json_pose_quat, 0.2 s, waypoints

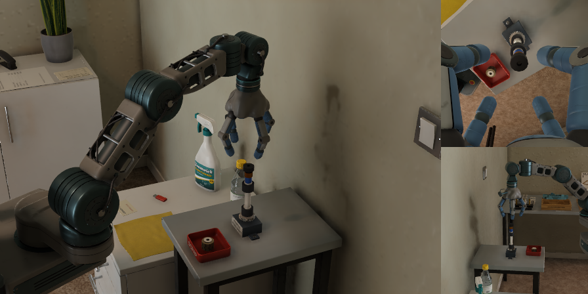R 548 -179 263, 0 0 -100, -18 -98 0, 81, tips 0 -51 158, 49 0 158, 0 49 158, -49 0 158. Base. Camera -509 -1151 1028, 62 63 -47, 71 -70 1
{"arm": {"position": [0.548, -0.179, 0.263], "rotation": [0.001, -0.996, 0.090, -0.002], "gripper": 0.081, "thumb": [0.000, -0.051, 0.158], "index": [0.049, 0.000, 0.158], "middle": [0.000, 0.049, 0.158], "ring": [-0.049, 0.000, 0.158]}, "base": [0.000, 0.000, 0.000]}

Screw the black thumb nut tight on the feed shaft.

{"arm": {"position": [0.541, -0.167, 0.293], "rotation": [-0.001, -0.996, 0.090, 0.000], "gripper": 0.148, "thumb": [0.000, -0.088, 0.158], "index": [0.088, 0.000, 0.158], "middle": [0.000, 0.088, 0.158], "ring": [-0.088, 0.000, 0.157]}}
